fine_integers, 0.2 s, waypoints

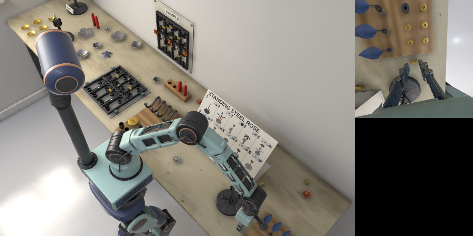R 251 -505 50, -1 0 -100, -99 -12 0, 33. Base. Camera -289 -684 1468, 41 45 -80, 73 -68 0
25052,-50495,4987,23541,-20776,-85,3252,0,0,0

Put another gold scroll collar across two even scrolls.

25063,-50778,4787,23548,-20767,-73,3252,-6,11,0
